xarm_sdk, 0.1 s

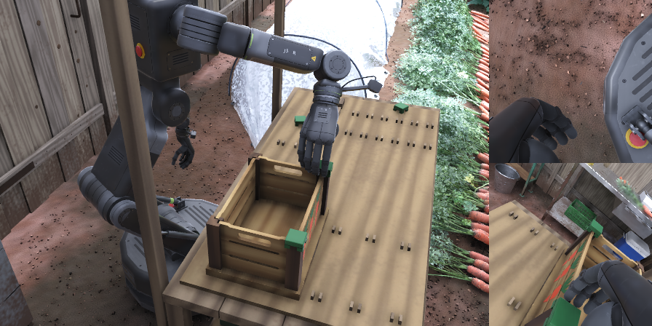R -24 -748 1033, -1 -4 -100, -85 -52 2, 44, tips 15 17 124, 21 76 126, 4 76 125, -12 74 121, -28 76 109. L 170 250 411, -65 5 -76, -76 8 65, 42, tips 15 -18 125, 21 -75 125, 4 -75 125, -12 -76 122, -27 -78 109. Base. Camera -741 -1327 1672, 52 63 -57, 77 -64 -1
right.set_servo_cartesian([-23.6, -748.5, 1033.3, 178.7, -1.6, -58.6])
right.set_gripper_position(389)
right.move_thumb(15.2, 17.3, 124.4)
right.move_index(21.0, 76.2, 125.6)
right.move_middle(4.2, 76.2, 125.1)
right.move_ring(-12.2, 73.9, 121.4)
right.move_little(-27.6, 76.2, 109.2)
left.set_servo_cartesian([170.0, 250.0, 411.5, 139.6, -0.5, -95.3])
left.set_gripper_position(369)
left.move_thumb(15.1, -18.3, 124.5)
left.move_index(21.0, -74.7, 125.2)
left.move_middle(4.1, -75.3, 125.3)
left.move_ring(-12.4, -75.9, 121.7)
left.move_little(-27.3, -77.7, 109.0)
base.move(0.0, 0.0, 0.0)

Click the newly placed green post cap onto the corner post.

right.set_servo_cartesian([-23.8, -748.7, 1034.3, 178.6, -1.6, -58.6])
right.set_gripper_position(392)
right.move_thumb(15.3, 17.2, 124.4)
right.move_index(21.0, 76.8, 125.6)
right.move_middle(4.2, 76.0, 125.1)
right.move_ring(-12.2, 76.4, 121.3)
right.move_little(-27.6, 78.3, 109.1)
left.set_servo_cartesian([169.9, 249.9, 411.6, 139.6, -0.4, -95.3])
left.set_gripper_position(368)
left.move_thumb(14.7, -18.3, 124.0)
left.move_index(20.9, -74.9, 125.2)
left.move_middle(4.1, -75.2, 125.4)
left.move_ring(-12.4, -75.7, 121.7)
left.move_little(-27.0, -77.3, 108.9)
base.move(-0.1, -0.1, 0.0)
